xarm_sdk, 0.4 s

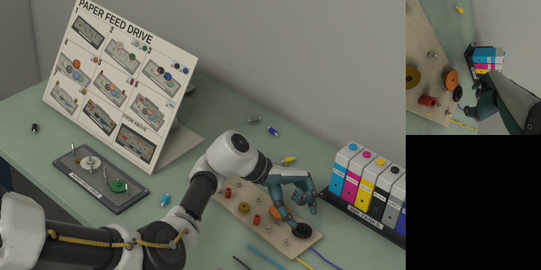R 329 -761 61, -58 -41 -71, 56 -83 2, 29, tips 15 16 125, 15 77 125, 7 44 75, -10 40 66, -22 39 59. Base. Camera -583 -401 1042, 77 -11 -63, -11 -99 5
arm.set_servo_cartesian([329.4, -760.7, 60.7, 178.0, 45.0, 32.6])
arm.set_gripper_position(257)
arm.move_thumb(15.1, 16.2, 124.6)
arm.move_index(15.3, 76.7, 125.4)
arm.move_middle(6.6, 43.9, 74.7)
arm.move_ring(-9.9, 40.3, 66.0)
arm.move_little(-21.6, 39.1, 59.1)
base.move(0.0, 0.0, 0.0)

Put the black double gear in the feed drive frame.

arm.set_servo_cartesian([331.6, -762.7, 32.9, 178.0, 45.0, 32.6])
arm.set_gripper_position(260)
arm.move_thumb(15.6, 16.3, 124.3)
arm.move_index(15.3, 76.8, 125.4)
arm.move_middle(6.6, 43.9, 74.8)
arm.move_ring(-9.9, 40.2, 65.4)
arm.move_little(-21.4, 39.1, 59.2)
base.move(0.2, 0.1, 0.0)
